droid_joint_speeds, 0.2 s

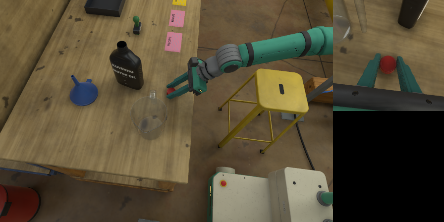R joints 114 85 -110 123 69 -36 -171, 473 -351 882, 65 8 -75, 12 -99 0, 39. Camera 457 83 1577, 3 -44 -90, -99 -12 3

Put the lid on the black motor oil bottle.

[-0.01, 0.06, 0.00, 0.03, -0.01, 0.02, 0.08, 0.78]
